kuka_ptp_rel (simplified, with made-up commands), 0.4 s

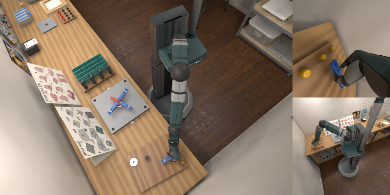R joints 30 60 89 -14 -43, 637 -345 871, 3 -49 -87, 100 6 0, 10, tips 15 29 124, 15 63 126, 7 45 63. Torso joints 720. Base. Camera 728 -453 2100, -41 10 -90, 40 91 -8

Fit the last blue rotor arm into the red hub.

PTP_REL {A1 0.21, A2 -3.42, A3 1.95, A4 1.45, A5 0.21}
GRIP(0.0)
